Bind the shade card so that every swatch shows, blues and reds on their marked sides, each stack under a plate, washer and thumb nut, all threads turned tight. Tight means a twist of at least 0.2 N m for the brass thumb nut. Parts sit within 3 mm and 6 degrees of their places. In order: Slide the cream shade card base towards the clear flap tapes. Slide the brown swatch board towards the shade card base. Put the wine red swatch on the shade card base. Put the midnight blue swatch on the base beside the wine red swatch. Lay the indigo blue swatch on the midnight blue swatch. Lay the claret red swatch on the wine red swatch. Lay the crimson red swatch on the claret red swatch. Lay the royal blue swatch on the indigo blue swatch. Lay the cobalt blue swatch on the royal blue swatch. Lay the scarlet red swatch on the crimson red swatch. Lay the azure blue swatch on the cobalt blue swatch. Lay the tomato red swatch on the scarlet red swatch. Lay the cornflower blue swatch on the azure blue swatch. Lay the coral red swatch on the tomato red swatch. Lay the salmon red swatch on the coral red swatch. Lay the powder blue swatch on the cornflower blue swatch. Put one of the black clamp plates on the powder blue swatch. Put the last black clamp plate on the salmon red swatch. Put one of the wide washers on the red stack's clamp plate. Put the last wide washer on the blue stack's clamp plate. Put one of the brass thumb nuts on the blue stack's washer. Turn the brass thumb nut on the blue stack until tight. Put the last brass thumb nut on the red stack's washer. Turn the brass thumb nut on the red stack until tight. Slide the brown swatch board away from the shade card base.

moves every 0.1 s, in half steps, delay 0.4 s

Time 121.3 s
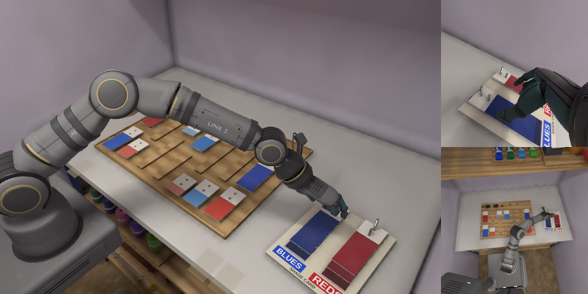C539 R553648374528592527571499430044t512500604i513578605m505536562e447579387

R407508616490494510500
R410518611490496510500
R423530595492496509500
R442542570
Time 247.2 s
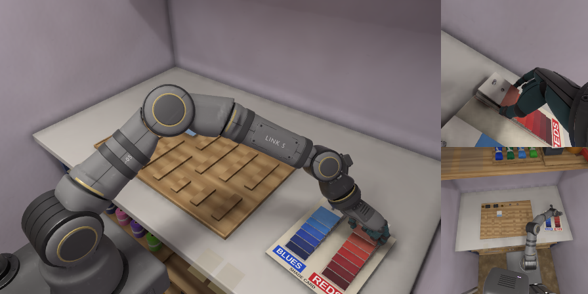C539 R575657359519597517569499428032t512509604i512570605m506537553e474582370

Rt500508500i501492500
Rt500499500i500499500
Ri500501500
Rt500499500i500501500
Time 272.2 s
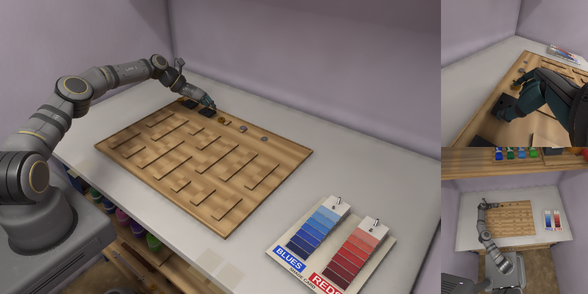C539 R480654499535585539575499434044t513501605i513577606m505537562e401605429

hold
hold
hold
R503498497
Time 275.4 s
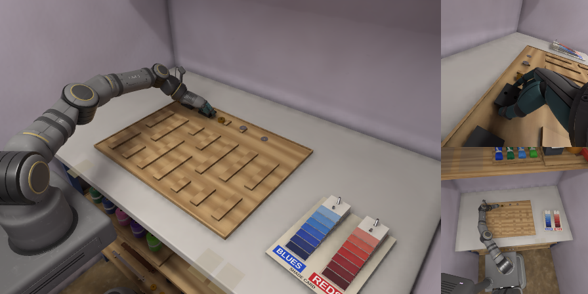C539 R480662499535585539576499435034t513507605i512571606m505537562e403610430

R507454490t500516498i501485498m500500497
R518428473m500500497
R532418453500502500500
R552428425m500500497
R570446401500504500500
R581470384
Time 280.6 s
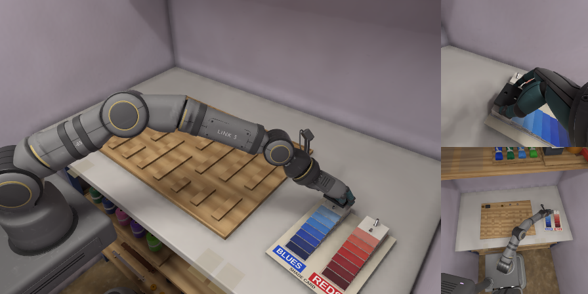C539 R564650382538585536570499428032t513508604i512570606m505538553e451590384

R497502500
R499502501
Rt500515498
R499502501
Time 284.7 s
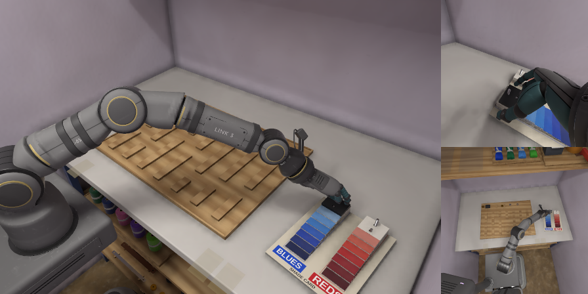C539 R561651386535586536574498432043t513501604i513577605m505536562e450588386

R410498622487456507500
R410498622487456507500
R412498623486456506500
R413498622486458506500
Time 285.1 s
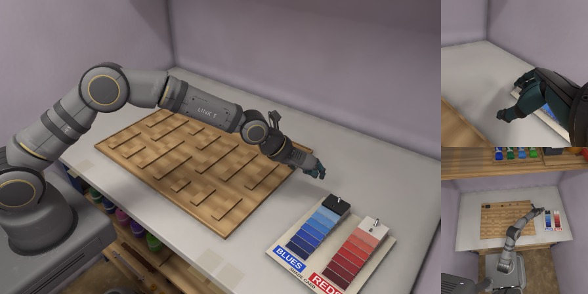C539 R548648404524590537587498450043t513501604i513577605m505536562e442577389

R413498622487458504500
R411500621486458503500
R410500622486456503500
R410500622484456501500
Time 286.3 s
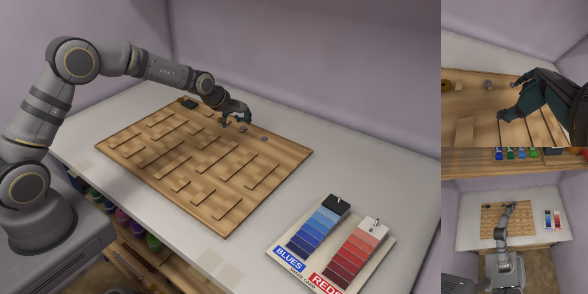C539 R505648460498598522598498519043t513502604i513577605m505536562e424568401

R409500621489456494500
R407498622489458492500
R409502621489458492500
R410506619489458492500
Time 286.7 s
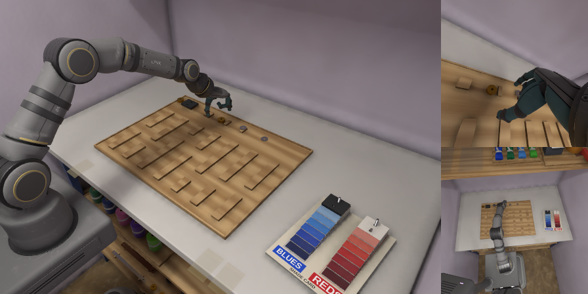C539 R490648479496599514591498541043t513502604i513577605m505536562e420571407

R414516615490458493500
R426526598493464493500
R444538574494472494500
R466540545
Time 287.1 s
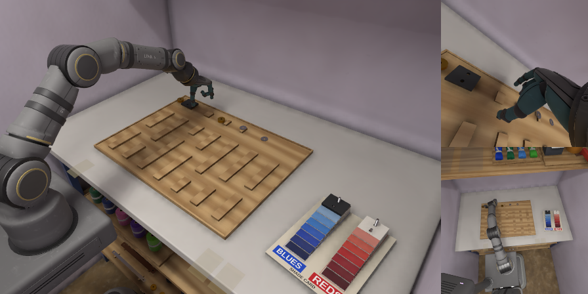C539 R476648498497600506579498561043t513502604i513577605m505536562e417577414

R483534523
R494522509
hold
hold
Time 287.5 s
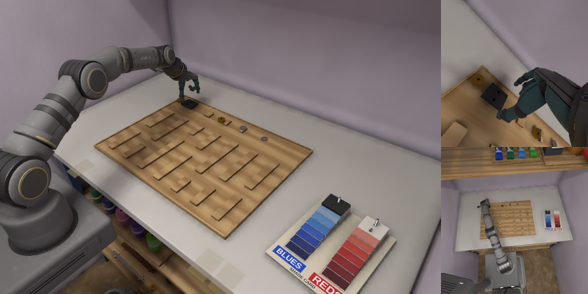C539 R465652513500600501566499575043t513502604i513577605m505536562e416589421

hold
hold
hold
hold
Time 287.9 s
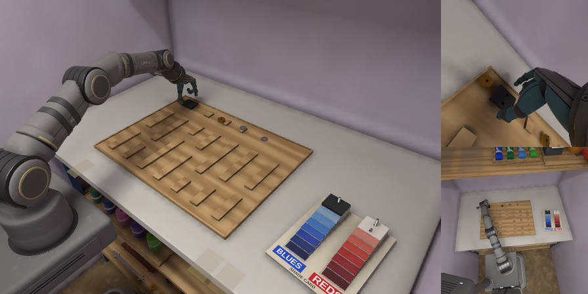C539 R463656515501600501565499576043t513502604i513577605m505536562e416594423

R503498497
hold
R503498497500498500500
hold
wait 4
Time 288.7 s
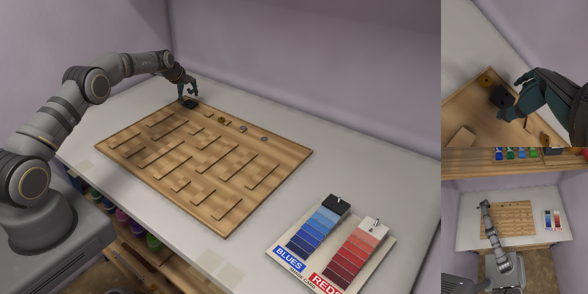C539 R463656515501600501565499576043t513502604i513577605m505536562e416593423

hold
R500502500t500505500i500494500
R500506500t500505501i500494501
R500512500t500502500i500497500
R501518499t500501500i500497500
R501522499t500506500i500492500m500500499
R501524499t500499500i500499500m500500501
R501520499t500501500i500502500
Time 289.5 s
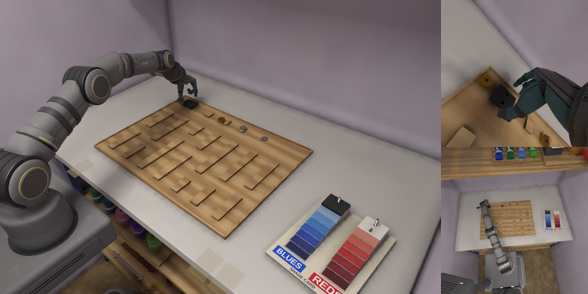C539 R463656515501600501564499577038t513505604i513573605m505536562e416594423

R501514499i500504500m500500501
hold
hold
hold
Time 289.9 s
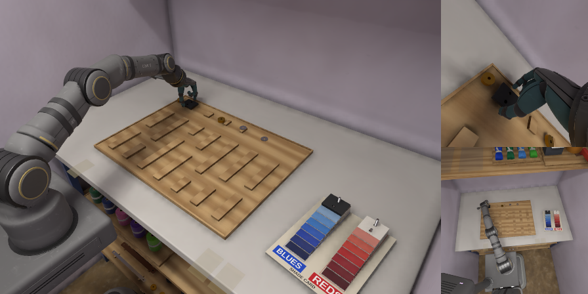C539 R463659515501600501564499577031t513508605i513568605m505536562e416595423

hold
Rt500505500i500495500
hold
Rt500505500i500495500
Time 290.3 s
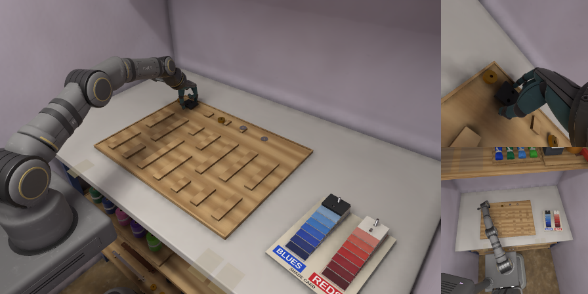C539 R463661515501600501564499577034t513507605i513572605m505536563e416596423

Rt500504500i500495500
Rt500504500i500495500
Rt500504500i500495500
Rt500504499m500500499
Rt500510498i501490498m500500497
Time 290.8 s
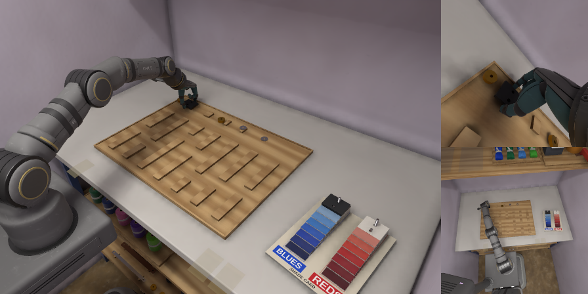C539 R463661515501600501564499577027t513512605i513567605m505536563e416596423

Rt501515497i502485497
Rm500500497
R500492500t501516497i502485497m500500497
R500478500
R500456500m500500497
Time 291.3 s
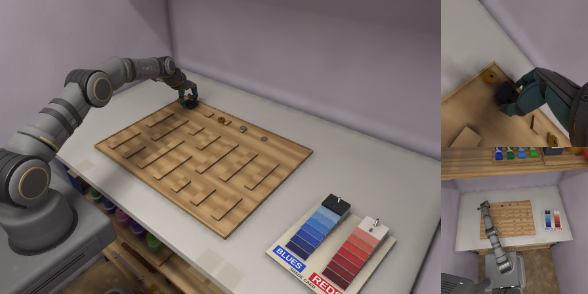C539 R463661515501600501564499577024t513514604i513564606m505536562e416596423

R500436497
R500428497
R500430497m500500498
R501444499
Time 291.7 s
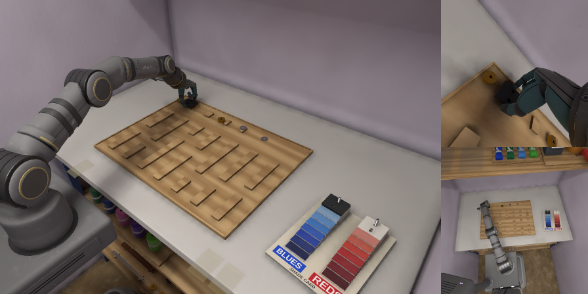C539 R463660515501600501564499577023t513514604i513563605m505536558e416595423

hold
Rm500501498
hold
hold
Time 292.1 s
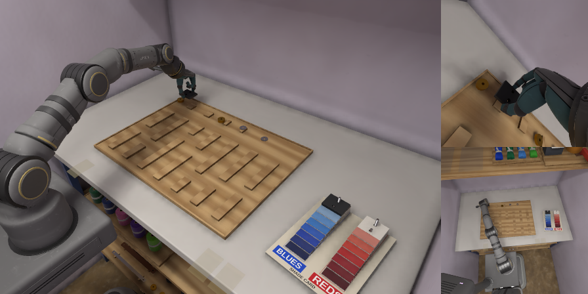C539 R463649515501600501564499577023t513514604i513563605m505537555e416591422

hold
B500496500
B500486500
B500471500
B500456500
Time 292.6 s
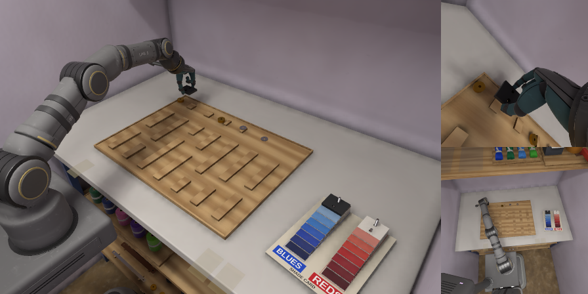C539 R463646515501600501564499577024t513514604i513563605m505537553e416590422

B500445500
B499438500
B499436500
R499498499 B500438500
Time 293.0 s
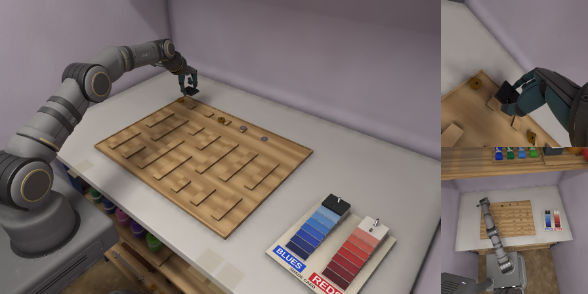C539 R467647512501600500564499577024t513514604i513563605m505537553e420590418

Rt503516498 B500445500
B500456500
B500470500
B500486500
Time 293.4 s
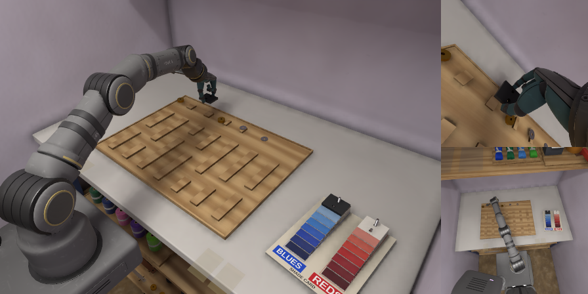C539 R485646496501600501564499577024t513514604i513563605m505537553e438590403

Rt500516497
hold
hold
hold
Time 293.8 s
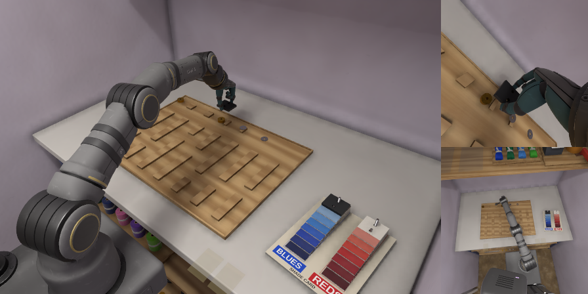C539 R500646484501600501564499577023t515514605i513563605m505537553e452590391

R514498480
R528498457
R551498426500502500500
R566498402
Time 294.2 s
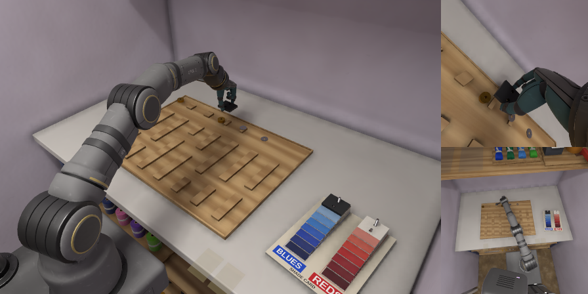C539 R500646484501600501564499577023t514514605i513564605m505537553e453590391

R577498385500504500500
R584498375
R587498369500504500500
R587498369
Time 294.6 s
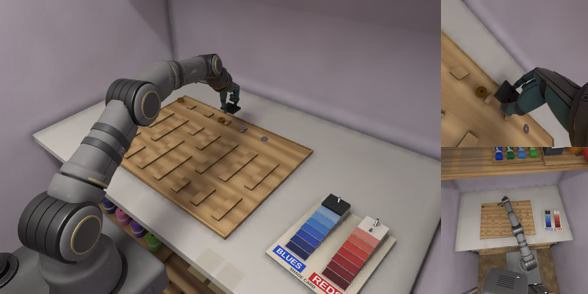C539 R503646479501600501564499577023t514514605i513564605m505537553e454585388

R587498369500504500500
R587498369
R587498369499504501500
R590498369
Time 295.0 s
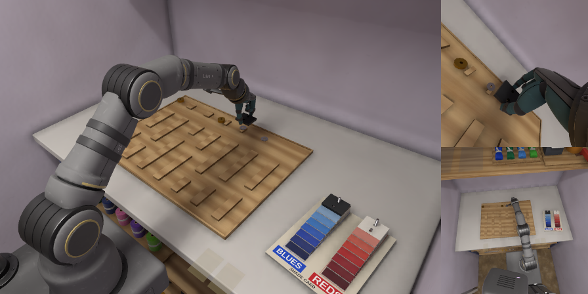C539 R516646461501600501566499575023t514514605i513564605m505537553e458574378

R590498369
R590498369500504500500
R587498369
R587498369500504500500
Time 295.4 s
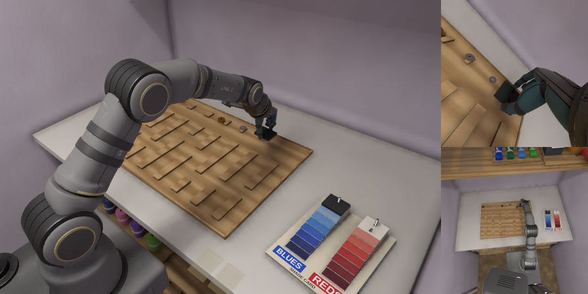C539 R529646441501600501567498574023t514514605i513564605m505537553e465568366

R588498371
R588500371500504500500
R588500371
R587498369
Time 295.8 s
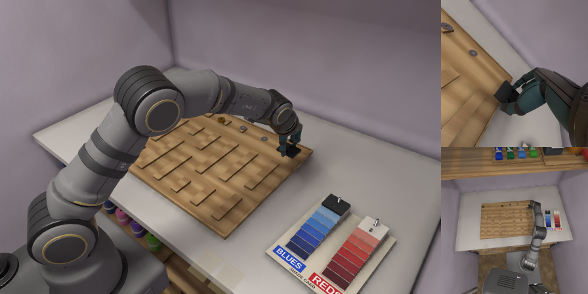C539 R543646421501600501568499573023t514514605i513564605m505537553e471567354

R587498369500504500500
R587498369
R586500374
R583502379500504500500
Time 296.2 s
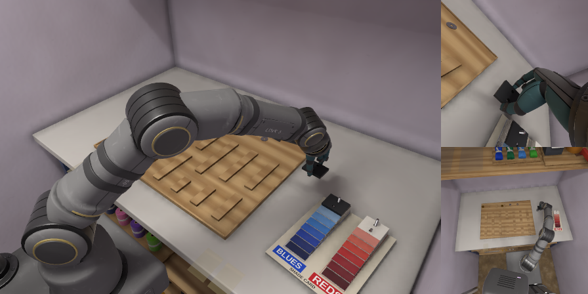C539 R557646401501600501570499572023t514514605i513564605m505537553e477570344

R570506398
R555510419
R534512449
R517514474
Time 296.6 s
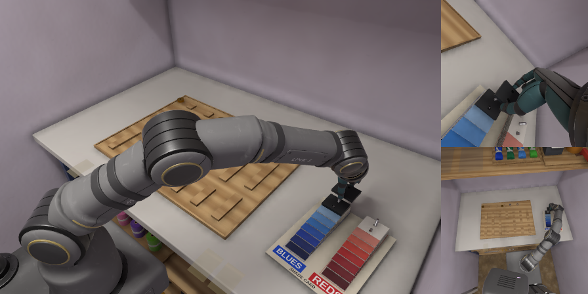C539 R571646380501600501571499571023t514514605i513564605m505537553e483576335

R506514491499500499500
R501512499
hold
hold
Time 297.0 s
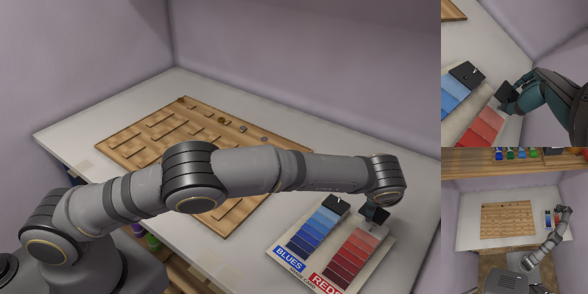C539 R581647366501600501572499570023t514514605i513564605m505537553e488585330

hold
hold
hold
hold
